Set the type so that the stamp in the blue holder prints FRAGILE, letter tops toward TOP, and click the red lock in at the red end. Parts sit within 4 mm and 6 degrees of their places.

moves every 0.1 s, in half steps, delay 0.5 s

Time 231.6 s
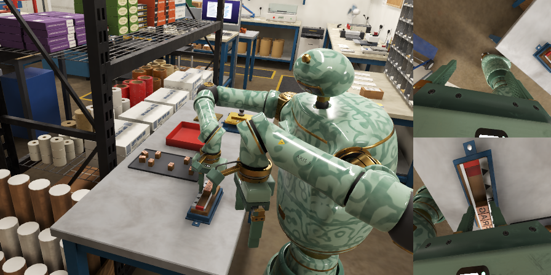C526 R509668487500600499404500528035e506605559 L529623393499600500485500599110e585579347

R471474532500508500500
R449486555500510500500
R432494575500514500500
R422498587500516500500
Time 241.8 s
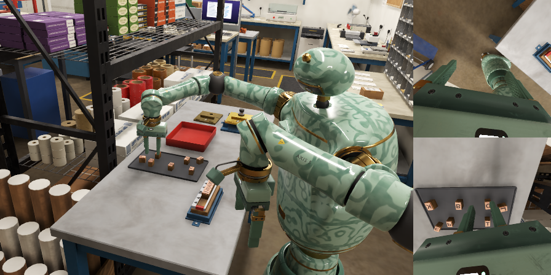C526 R452663541500600499400500505034e514598577 L529623393499600500485500599110e585578347

hold
hold
R500500498
hold
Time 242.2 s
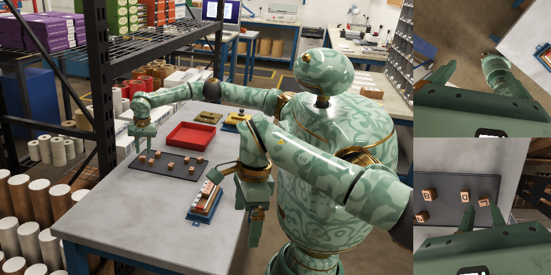C526 R441671552500600499400500500034e510605571 L529623393499600500485500599110e585578347

hold
R500504498500502500500
R500512498
R500520498
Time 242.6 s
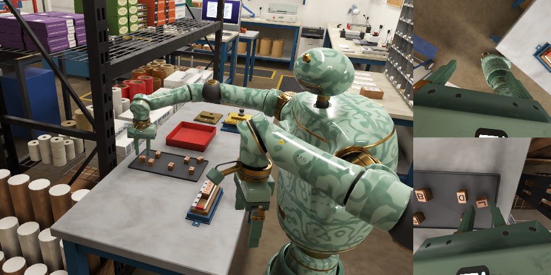C526 R441672552500600499400500500034e510605571 L529623393499600500485500599110e585578347

R500522498
R500512500
R502504500500500500466
hold
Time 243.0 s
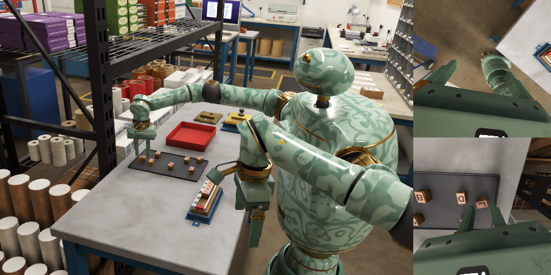C526 R441673552500600499400500501034e510606570 L529623393499600500485500599110e585578347

R502500502
hold
R500494500
R500482500
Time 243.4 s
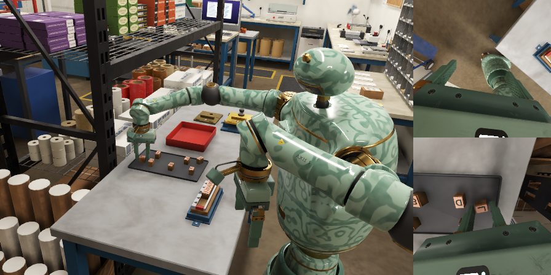C526 R440676551500600499400500501034e510607570 L529623393499600500485500599110e585578347

R503464496500504500500
R509440491500512500500
R519428479500526500500
R534438463500548500500
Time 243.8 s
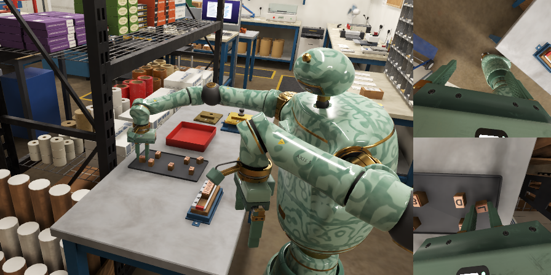C526 R441676552500600499400500501025e510607570 L529623393499600500485500599110e585578347

R546460450500566500500
R551480445500574500500
R551494443500576500500
R552500441500578500500
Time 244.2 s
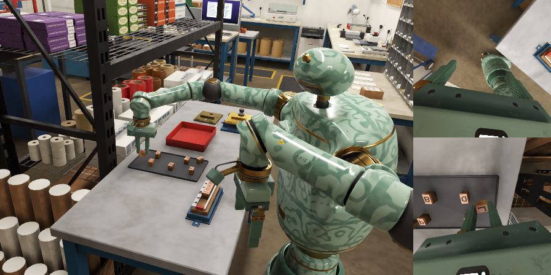C526 R442665549499600499401499512025e511601572 L529623393499600500485500599110e585578347

R554500439500578500500
R554500441500578498500
R551500443498576500500
R552500441498576500500
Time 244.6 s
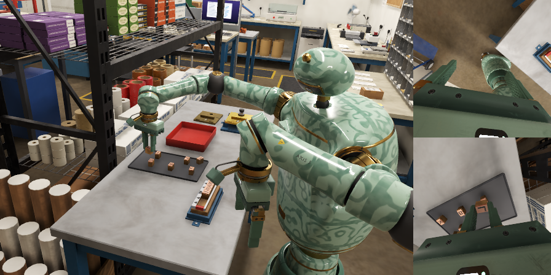C526 R453659538499600500420499560025e514598577 L529623393499600500485500599110e585578347

R554498441500578500500
R554498441500578500500
R554500441498578500500
R552500441498578500500
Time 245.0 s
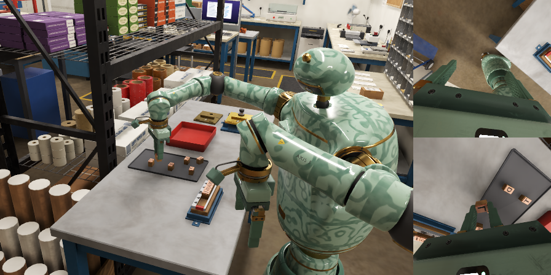C526 R464659525499600500466500594025e514599577 L529623393499600500485500599110e585578347

R552498441500578498500
R551498443500576498500
R554500441500578500500
R554500439498578500500
